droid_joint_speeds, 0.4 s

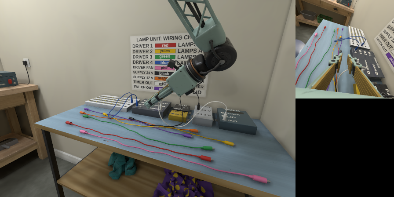R joints 46 59 76 42 80 23, 754 -430 955, 21 75 -63, 97 -10 20, 23. Torso joints 145. Camera 185 -648 1155, 89 36 -29, 38 -92 0

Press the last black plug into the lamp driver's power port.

[-0.02, 0.14, 0.03, 0.00, -0.03, 0.32, 0.87, 0.000]
